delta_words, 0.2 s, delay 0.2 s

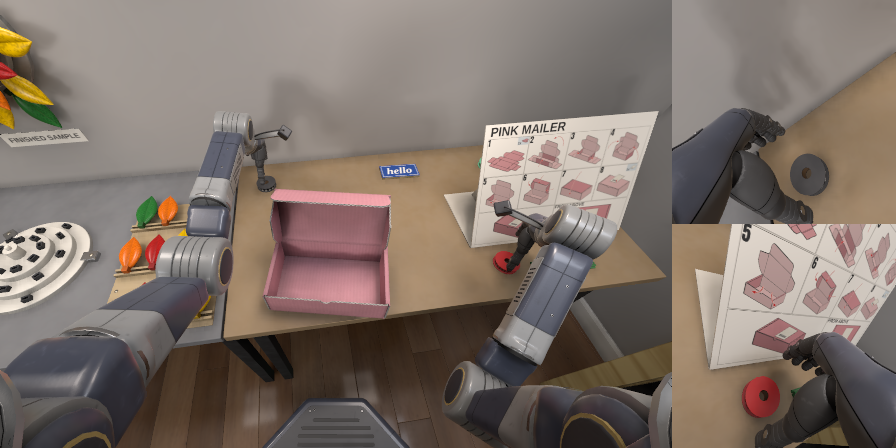R 417 559 360, 0 100 0, 56 0 83, 91, tips 15 -6 124, 21 100 126, 4 101 126, -12 100 121, -27 94 107. L -212 559 638, 0 100 0, 13 0 -99, 90, tips 15 5 124, 21 -100 126, 4 -100 125, -13 -100 121, -28 -98 105. Base. Head 0 52. Camera 1432, 0 79 61, 100 0 0

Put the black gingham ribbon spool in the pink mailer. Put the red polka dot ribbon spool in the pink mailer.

R right 6 down 44 away 3 tipaway 0 close 13t500507500i500494500m500493500r500491500l499492502 L left 2 down 45 away 2 tipaway 0 close 18t500489500i500507500m500509500r500510500l500506503
